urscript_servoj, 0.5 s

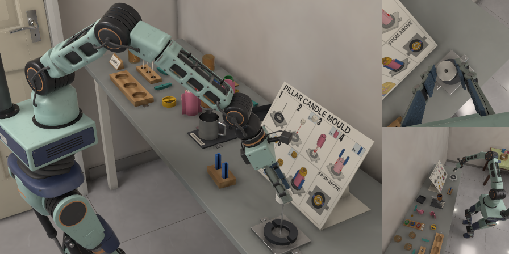R joints 80 51 23 83 -13 23 -14, 369 -614 173, 34 -32 -88, -69 -72 -1, 42. Torso joints 419. Base. Camera -536 -1327 1078, 54 66 -53, 77 -64 -2
servoj([1.3915, 0.8871, 0.3938, 1.4447, -0.2354, 0.4085, -0.2460])
rq_move(177)
set_torso([0.419])
set_base([0.000, 0.000, 0.0000])

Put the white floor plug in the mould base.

servoj([1.3744, 0.9607, 0.3675, 1.4403, -0.2454, 0.3374, -0.2489])
rq_move(194)
